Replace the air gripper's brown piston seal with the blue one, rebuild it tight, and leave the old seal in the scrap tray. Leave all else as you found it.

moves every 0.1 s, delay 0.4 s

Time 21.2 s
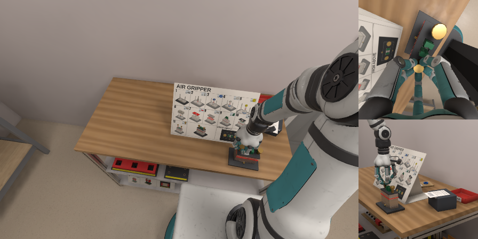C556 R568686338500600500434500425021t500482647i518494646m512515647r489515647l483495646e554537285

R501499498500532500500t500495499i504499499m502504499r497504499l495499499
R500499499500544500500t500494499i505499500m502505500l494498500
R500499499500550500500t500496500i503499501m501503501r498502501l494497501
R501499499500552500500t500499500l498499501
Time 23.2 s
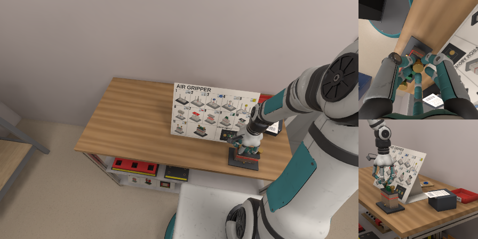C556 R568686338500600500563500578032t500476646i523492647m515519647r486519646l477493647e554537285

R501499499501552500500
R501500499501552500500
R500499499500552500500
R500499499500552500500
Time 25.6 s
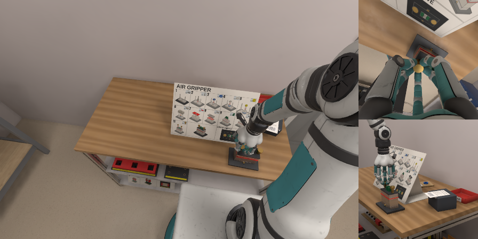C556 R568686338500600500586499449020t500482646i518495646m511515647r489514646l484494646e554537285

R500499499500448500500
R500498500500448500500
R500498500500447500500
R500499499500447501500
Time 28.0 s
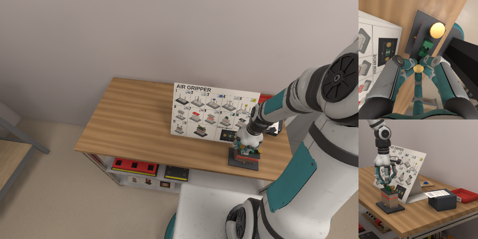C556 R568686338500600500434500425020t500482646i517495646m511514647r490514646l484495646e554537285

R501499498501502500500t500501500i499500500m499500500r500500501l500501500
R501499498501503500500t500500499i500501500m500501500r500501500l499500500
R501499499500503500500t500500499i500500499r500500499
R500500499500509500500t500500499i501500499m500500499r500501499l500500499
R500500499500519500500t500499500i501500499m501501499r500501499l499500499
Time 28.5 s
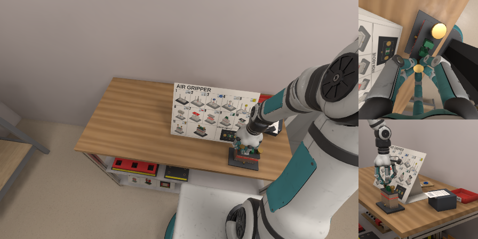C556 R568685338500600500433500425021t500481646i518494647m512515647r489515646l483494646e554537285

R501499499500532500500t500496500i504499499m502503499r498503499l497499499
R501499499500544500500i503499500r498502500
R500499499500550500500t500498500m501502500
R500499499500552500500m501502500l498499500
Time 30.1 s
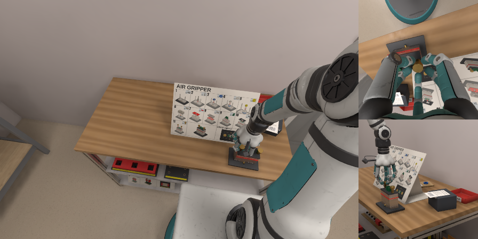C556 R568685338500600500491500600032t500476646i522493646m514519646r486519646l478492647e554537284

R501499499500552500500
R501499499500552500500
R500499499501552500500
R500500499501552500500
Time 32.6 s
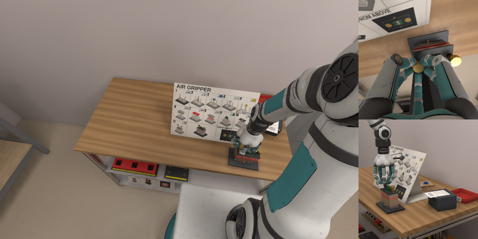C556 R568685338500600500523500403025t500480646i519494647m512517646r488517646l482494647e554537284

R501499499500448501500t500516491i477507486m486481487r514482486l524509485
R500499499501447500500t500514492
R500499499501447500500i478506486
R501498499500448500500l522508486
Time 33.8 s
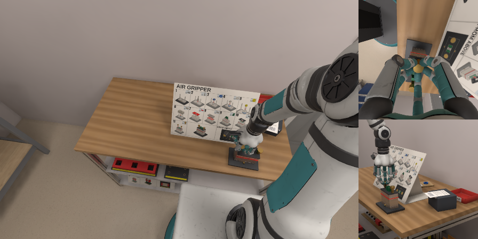C556 R568685338500600500575500566020t500482645i517495646m510515646r489514646l484494646e554537284

R500498499500448500500i478504487m487483488r515485488l522509486
R500499499500448500500
R500499499500448500500
R500499499500448500500
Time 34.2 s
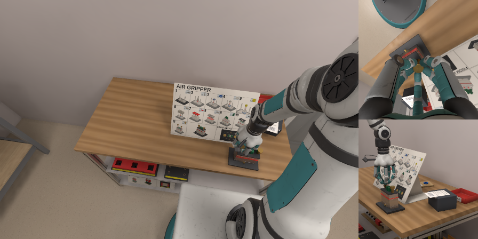C556 R568685338500600500507500600020t500482645i517495646m510515646r489514646l484494646e554537284

R500499499500448500500
R500499499500448500500
R500499499500447500500
R500499499500447500500
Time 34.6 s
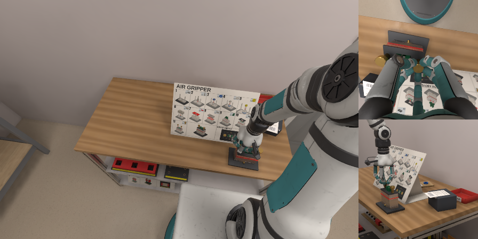C556 R568685338500600500428500570020t500482645i517495646m510515646r489514646l484494646e554537284

R500499499500448500500
R500499499500448500500
R500499499500448500500i477504486l522510485
R500499499500461500500
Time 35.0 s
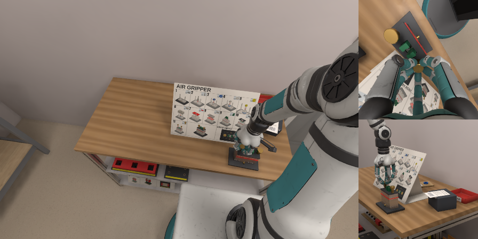C556 R568685338500600500400500499020t500482645i517495646m511515646r489514646l484494646e554537284

R500499499501482500500
hold
R500499499500500500500
hold
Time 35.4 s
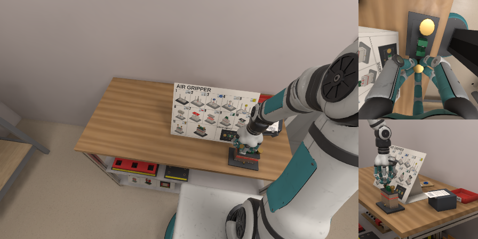C556 R568685338500600500423500437020t500482645i517495646m511515646r489514646l484494646e554537285

Rt500513493i478504487m486485488r514486488l521508487
Rt500506497i489502495m493492495r507493495l510504495
R500499498500502500500t500499500i499500500m500499500r500499500l501500500
R500499498500503500500i501500500m500501500r500501500l499500500
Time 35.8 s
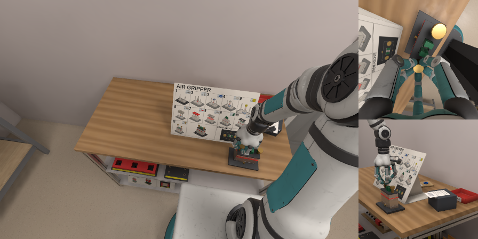C556 R568685338500600500434500425020t500482645i517495646m511515646r489514646l484495646e554537285

R500499499500503500500m500501500r500501500
R501500499500509500500t500500499i500500499m500501499r500501499l499500499
R501500499501519500500t500499499i501500499m500501499r499501499l499500499
R500499499501532500500t500497499i502500499m501502499r498502499l497499499
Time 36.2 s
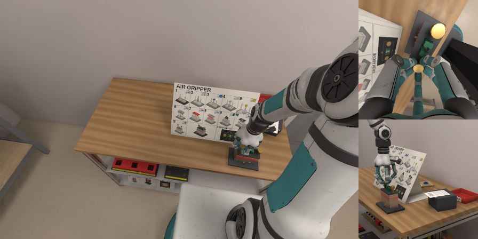C556 R568685338500600500432500426022t500481646i518494647m512515647r489515646l483494647e554537284

R500499499500544500500i503500500m501503500r498502500
R501499499500550500500t500499500i502500500m501502500r499501500
R501499499500552500500t500500501i502499500r499501501l498499501
R501499499500553500500t500500501m500501501l498499501
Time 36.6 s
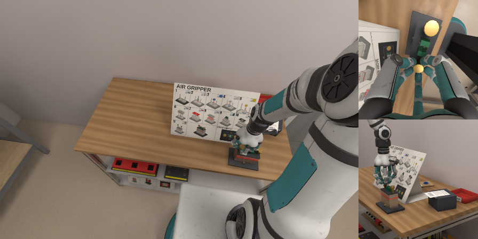C556 R568685338500600500419500442025t500479645i520494646m513516646r488516645l481494646e554537284

R500499499500552500500t500499501r499501501
R500500499500552500500
R501500499500552500500
R501499499500552500500
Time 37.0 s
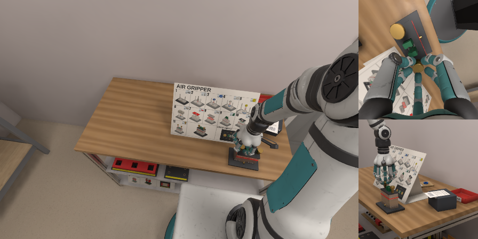C556 R568685338500600500401500512029t500478646i522493646m514519646r487518646l479493646e554537284

R501499499500552500500
R500499499501552500500
R500499499501552500500
R500499499500552500500
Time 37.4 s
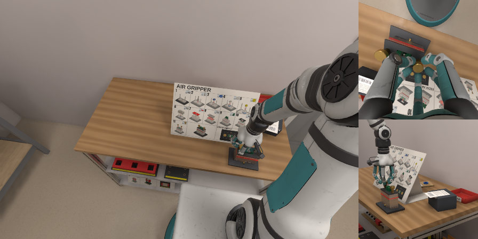C556 R568685338500600500437500578031t500477646i523493646m514519647r486519646l478493647e554537284

R501500499500553500500t500499501
R501500499500553500500
R501499498500552501500
R501499499500552500500
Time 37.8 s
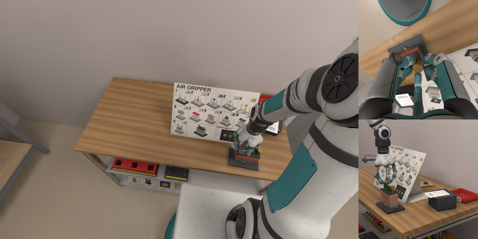C556 R568685338500600500510500600031t500477646i523493646m514519647r486519646l478493647e554537284

R501499499500552500500
R500500499501552500500
R500499499501552500500
R500499499500552500500
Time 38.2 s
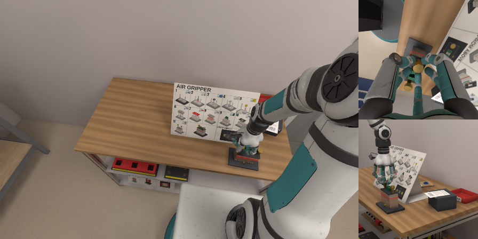C556 R568685338500600500577500564032t500476647i523493646m514519647r486519646l478493647e554537284

R501499499500552500500
R501500499500552500500
R500500499500552500500
R500499499500552500500
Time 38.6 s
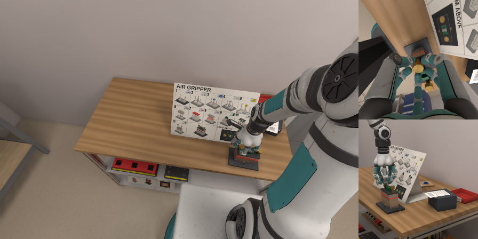C556 R568685338500600500600500492032t500476647i523493646m514519647r486519646l478493647e554537284

R501499499500552500500
R501499499500546500500
R500499499500527500500
hold
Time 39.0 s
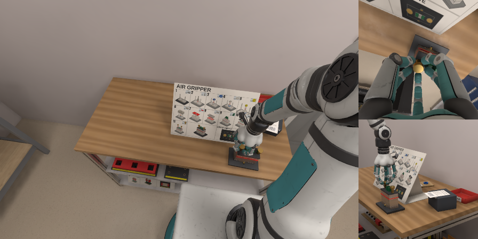C556 R568685338500600500558500419032t500476647i523493646m514519647r486519646l478493647e554537284

hold
R501500498500499500500t500502500m500499500l501500500
R501500498500498500500t500505500i497501501m498496500r502497501l504502500
R501499499500497500500t500506500i496501501m497495500l505502500
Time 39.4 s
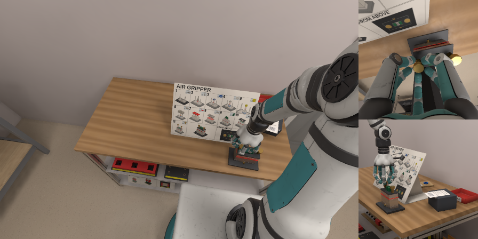C556 R568685338500600500519500402032t500476647i523493646m514519647r486519646l478493647e554537284

R501499499501495500500t500506500i495501500m497495500r503496500l505502500
R500499499501486500500t500501499i494502499m496495499r504495499l506502499
R500500499500476500500i494502499m499499499r504495499l501500499
R501500499500463500500t500505498i496501498m497495497r503496498l504502498
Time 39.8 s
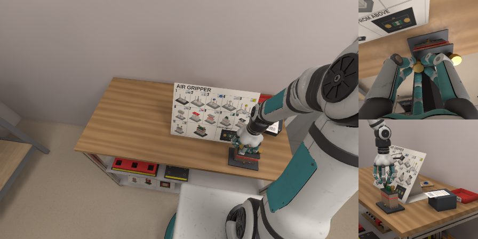C556 R568685338500600499521500402028t500479647i522493647m513518647r487518647l479493647e554537284

R501499499500453500500t500512495i488503493m492488492r508490493l512505493
R500499499500449500500t500517492i480506487m487481487r513484487l520508488
R500499499500448500500t500518490i478506485m486480485r515482485l522509485
R501499499500447500500i478506486l521508486
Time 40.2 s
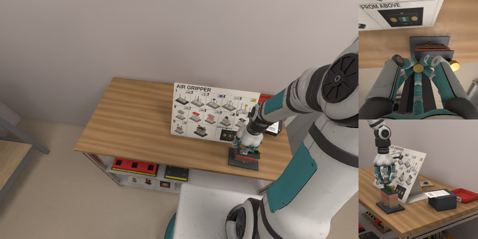C556 R568685338500600500553500415023t500480647i518494647m511516647r488515648l482493647e554537284

R501499499500447500500
R501499499500448500500i478505487m487480486
R501499500500448500500
R501499500500448501500
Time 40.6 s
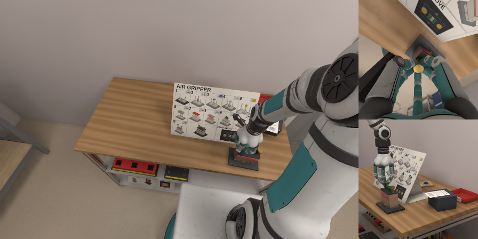C556 R568685338500600500594500467020t500483647i517495646m511515647r489514647l484494646e554537284

R501499500500448501500
R500499500500448500500
R500499500500448500500
R500499500500448500500i478504487r516483486l520509487
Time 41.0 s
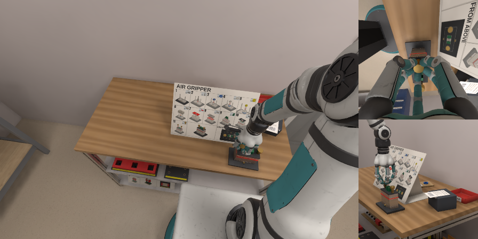C556 R568685338500600500591500542020t500483647i517495646m511515647r489514647l484494646e554537284

R500499500500447500500
R500499499501447500500
R500499499500448500500
R500499499500448500500
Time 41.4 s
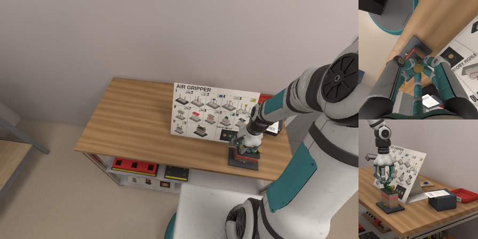C556 R568685338500600500526500596020t500483647i517495646m511515647r489514646l484494646e554537285

R500499499500448500500
R499499499500448500500
R499499499500448500500
R500499499500448500500
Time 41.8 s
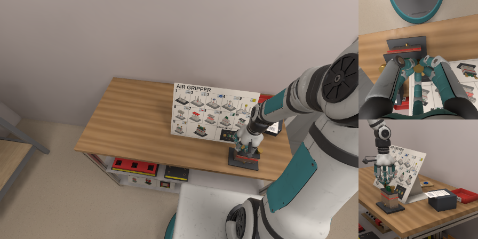C556 R568685338500600500460500591020t500483647i517495646m511515647r489514646l484495646e554537284

R500499499500448500500
R500499499500447500500
R500499499500447500500
R500499499500448500500
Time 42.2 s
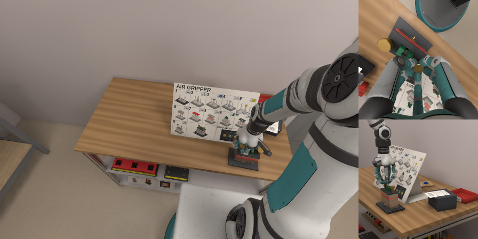C556 R568685338500600500407500537020t500483647i517495646m511515647r489514646l484495646e554537284

R500499498500448500500
R500498498500461501500i477504486r516483486l520507488
R501497499500482501500
R501497499
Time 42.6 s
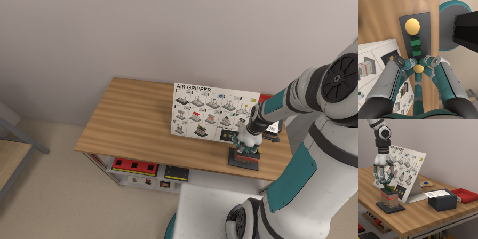C556 R568685338500600500408500461020t500483647i517495646m511515647r490514646l484495646e554537284

hold
hold
R500498499
R500494499500503500500t500513493i481504489m488484489r513486489l515506491
